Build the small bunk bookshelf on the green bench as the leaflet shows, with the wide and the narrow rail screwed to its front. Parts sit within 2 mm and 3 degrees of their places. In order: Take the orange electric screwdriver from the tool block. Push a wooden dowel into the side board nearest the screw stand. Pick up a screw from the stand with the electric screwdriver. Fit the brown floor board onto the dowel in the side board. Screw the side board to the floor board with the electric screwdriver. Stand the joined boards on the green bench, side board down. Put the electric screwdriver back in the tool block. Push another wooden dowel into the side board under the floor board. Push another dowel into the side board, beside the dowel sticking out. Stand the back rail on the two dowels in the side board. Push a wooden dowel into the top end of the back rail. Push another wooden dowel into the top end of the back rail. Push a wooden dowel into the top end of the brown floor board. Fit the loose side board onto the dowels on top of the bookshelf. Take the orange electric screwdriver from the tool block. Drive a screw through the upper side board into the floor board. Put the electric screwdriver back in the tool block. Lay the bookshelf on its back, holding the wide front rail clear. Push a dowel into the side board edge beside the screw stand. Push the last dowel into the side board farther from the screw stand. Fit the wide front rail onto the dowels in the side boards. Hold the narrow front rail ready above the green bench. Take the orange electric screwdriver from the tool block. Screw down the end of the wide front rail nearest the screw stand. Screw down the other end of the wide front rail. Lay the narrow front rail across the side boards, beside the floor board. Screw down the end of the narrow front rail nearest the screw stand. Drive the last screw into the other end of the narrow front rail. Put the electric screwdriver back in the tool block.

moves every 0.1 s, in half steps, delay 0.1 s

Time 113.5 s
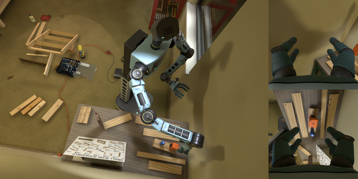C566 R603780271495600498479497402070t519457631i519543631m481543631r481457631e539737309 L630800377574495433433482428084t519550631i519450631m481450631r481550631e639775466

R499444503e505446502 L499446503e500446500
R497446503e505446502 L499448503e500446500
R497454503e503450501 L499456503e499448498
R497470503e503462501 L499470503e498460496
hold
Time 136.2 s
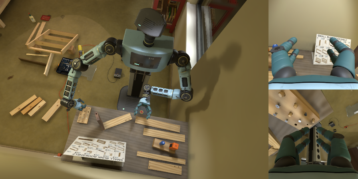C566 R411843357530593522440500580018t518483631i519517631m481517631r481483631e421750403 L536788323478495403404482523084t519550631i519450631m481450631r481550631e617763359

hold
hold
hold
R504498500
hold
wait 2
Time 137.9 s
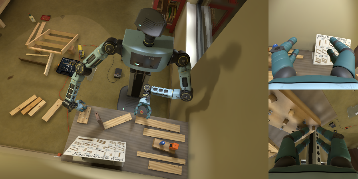C566 R411852357530593522440501580018t518483631i519516631m481517631r481483631e427755397 L536788323478495403404482523084t519550631i519450631m481450631r481550631e617763359

Rt500505500i500495500m500495500r500505500
hold
Rt500505500i500495500r500505500
Rt500505500i500495500m500495500r500505500
Rt500505500i500495500m500495500r500505500
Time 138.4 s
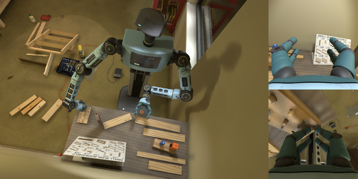C566 R411852357530593522440501580007t518489631i519512631m481512631r481488631e427755397 L536788323478495403404482523084t519550631i519450631m481450631r481550631e617763359

Rt500505500i500495500m500495500r500505500
Rt500499500i500500499m500495500r500505500
Rt500502499i500497499m500499500r500501500
Rt500506498i500492497m500496498r500505498
Rt500508497i500489496m500493496r500507496
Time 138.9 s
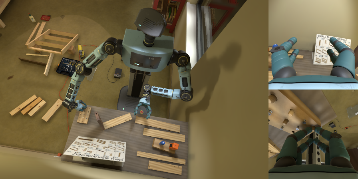C566 R411852357530593522440501580004t518491631i519511632m481507631r481493631e427755397 L536788323478495403404482523084t519550631i519450631m481450631r481550631e617763359

hold
hold
R503470501 L511494491
R507440501 L518488482
R531422507t500505498i500491497m500495498r500505498 L519488484
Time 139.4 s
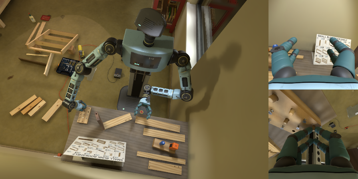C566 R411848357530593522440501580003t518492631i519511631m481506630r481494630e424752401 L537788321477495403404482523084t519550631i519450631m481450631r481550631e618762359

R564422513i500490497r500506498 L514492492
R599444520t500506498i500489496m500494498
R623466521r500507497
R635486519501502497500m500494497
R638494515
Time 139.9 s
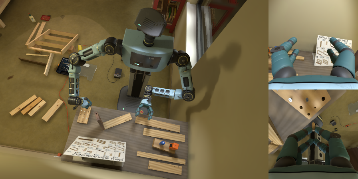C566 R430837360529593522440500580003t518491631i519511632m481506630r481494630e416744412 L538787320478495403404482523084t519550631i519450631m481450631r481550631e620761358

R638496511
R641498507
R641498501t500505498i500491496m500495498r500505498
R639500496m500496498r500504498
R637502487t500504498i500493497m500497499r500503499
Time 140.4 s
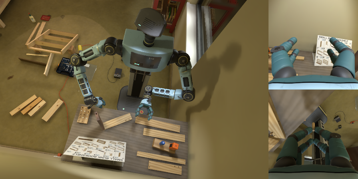C566 R460837361530593522440500580003t518491632i519511632m481506630r481494630e419749411 L538787320478495403404482523084t519550631i519450631m481450631r481550631e620761358

R634502480500502500500
R633504472
R632506464
R628508454
R625508447
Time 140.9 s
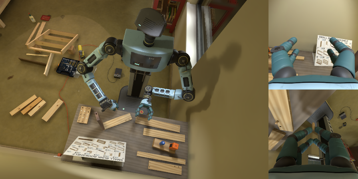C566 R488839354530593522441500581004t518491631i519511632m481507630r481493631e431761401 L538787320478495403404482523084t519550631i519450631m481450631r481550631e620761358

R620508439
R616510434t500505498i500492497m500496498r500504498
R611512427i500491496m500495498r500505497
R604518426t500506498i500490496m500494498r500506497
R577534441i500489495m500493497r500506497
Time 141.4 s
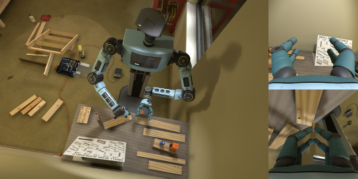C566 R513841339530593523441500580003t518491631i519511632m481506630r481494630e452767384 L538787320478495403404481523084t519550631i519450631m481450631r481550631e620761358

R549546461
R521538483m500494497
Rt500507497i500490496
R498506501
Rt500505498i500492497m500497498r500504498
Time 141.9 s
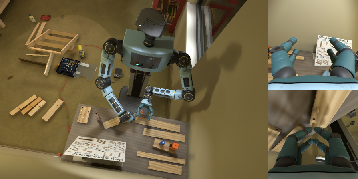C566 R519848333530593522441500581003t518491631i519510631m481506630r481494630e462768380 L538787320478495403404481523084t519550631i519450631m481450631r481550631e620761358

Ri500493498m500497499r500503499
hold
hold
Rt500504499i500492497
hold
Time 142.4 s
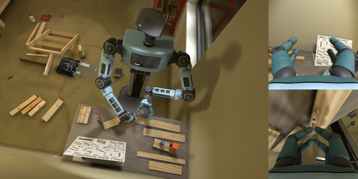C566 R519848333530593522441500581004t518491631i519511632m481506630r481493630e462768380 L538787320478495403404481523084t519550631i519450631m481450631r481550631e620761358

R496500502
hold
hold
hold
R501508502501500502500
R501514502503500503500
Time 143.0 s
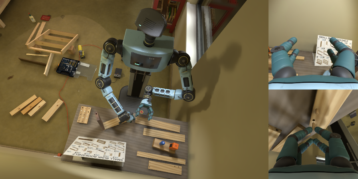C566 R519848333530593522441500581004t518491632i519511632m481506630r481493630e462768380 L538787320478495403404481523084t519550631i519450631m481450631r481550631e620761358

R501514502
hold
hold
hold
R499500503
R499504503
